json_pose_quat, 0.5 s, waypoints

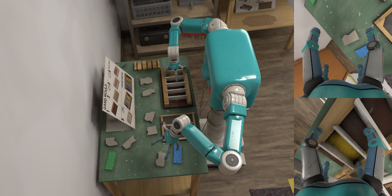R 312 -174 45, -6 0 -100, 100 4 -6, 123, tips 0 -68 124, 68 0 124, 0 68 123, -68 0 124. L 399 425 146, 43 18 -89, 4 -98 -18, 126, tips 0 73 123, 73 0 123, 0 -73 123, -73 0 123. Base. Camera 348 1031 1509, 9 -56 -82, -99 -1 -11
{"right": {"position": [0.312, -0.174, 0.045], "rotation": [0.019, -0.691, -0.722, 0.020], "gripper": 0.123, "thumb": [0.000, -0.068, 0.124], "index": [0.068, 0.000, 0.124], "middle": [0.000, 0.068, 0.123], "ring": [-0.068, 0.000, 0.124]}, "left": {"position": [0.399, 0.425, 0.146], "rotation": [0.092, -0.971, -0.001, -0.219], "gripper": 0.126, "thumb": [0.000, 0.073, 0.123], "index": [0.073, 0.000, 0.123], "middle": [0.000, -0.073, 0.123], "ring": [-0.073, 0.000, 0.123]}, "base": [0.000, 0.000, 0.000]}

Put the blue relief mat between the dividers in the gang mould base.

{"right": {"position": [0.322, -0.202, 0.086], "rotation": [-0.007, -0.691, -0.722, 0.008], "gripper": 0.122, "ring": [-0.067, 0.000, 0.124]}, "left": {"position": [0.352, 0.416, 0.106], "rotation": [0.037, -0.994, 0.065, -0.078], "gripper": 0.106, "thumb": [0.000, 0.066, 0.125], "index": [0.062, 0.000, 0.126], "middle": [0.000, -0.062, 0.126], "ring": [-0.062, 0.000, 0.126]}}
